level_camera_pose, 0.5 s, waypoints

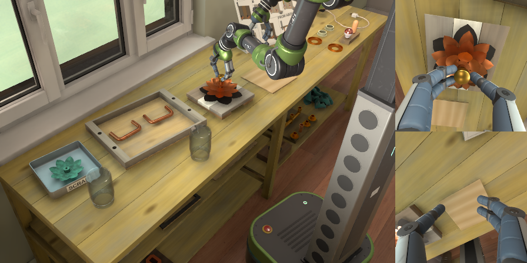R 302 890 1761, 0 100 0, 94 0 33, 59, tips 0 -39 145, 12 38 147, -12 37 147. L 114 929 1480, 1 100 -2, -73 2 69, 23, tips 0 24 145, 12 -16 147, -12 -17 147. Base. Camera 1059, 1 64 76, 100 -1 0
R575723690500600500594500533059t500500500i500500500m500500500 L529732620501600498427502569023t500500500i500500500m500500500 B500500500

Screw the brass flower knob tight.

R575723690500600500594500533060i500501500 L529732620500600499401501514031t500501500i500492500m500492500
